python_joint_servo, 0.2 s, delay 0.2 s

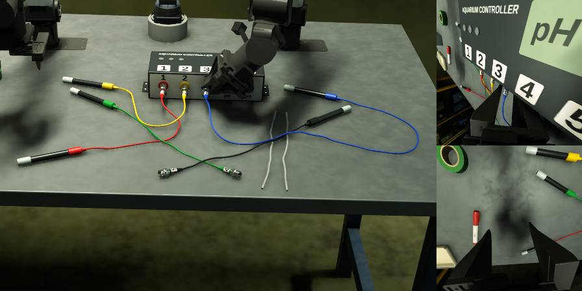R joints 1 27 73 82 91 0, 399 -297 965, -3 -2 -100, -2 100 -1, 75. L joints 17 21 107 39 51 18, 357 89 892, -3 -65 -76, 4 76 -65, 23. Camera 1724 -7 1629, -84 7 -54, 6 100 4
right.servo_j([0.017, 0.470, 1.271, 1.434, 1.586, 0.002])
right.gripper.move(0.075)
left.servo_j([0.291, 0.373, 1.872, 0.689, 0.893, 0.313])
left.gripper.move(0.023)

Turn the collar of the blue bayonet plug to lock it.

left.servo_j([0.319, 0.409, 1.729, 0.804, 1.004, 0.322])
